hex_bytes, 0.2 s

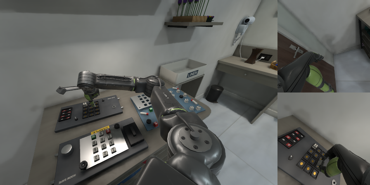R -271 396 451, 1 100 0, -46 0 89, 5, tips 15 32 124, 16 60 125, 7 45 62, -10 43 56, -22 41 51. L -554 251 -236, 0 100 0, 81 0 -58, 96, tips 15 12 123, 21 -106 124, 4 -106 125, -13 -107 122, -28 -104 102. Base. Head -54 35. Camera 476, 0 58 82, 100 0 0

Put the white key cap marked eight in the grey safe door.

8D98548B480980B89AFFF8008008008008008008008008008008008008008008007FC7FF802800800800000800800800800800800800800800800800800800800800800800800800800
